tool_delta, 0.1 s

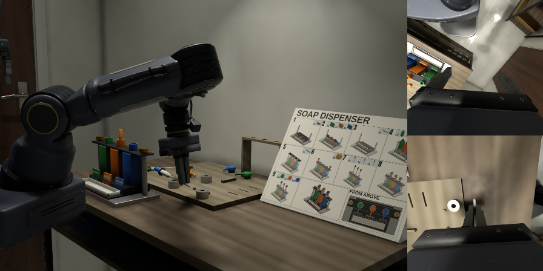R -52 331 1276, 13 98 -12, -75 2 -66, 5. L -641 68 1444, 0 100 0, -93 0 37, 110. Base. Camera 1192, 0 16 99, 100 0 0

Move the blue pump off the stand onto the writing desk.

R521549510490501543495 L500500500500500500500 B500500500
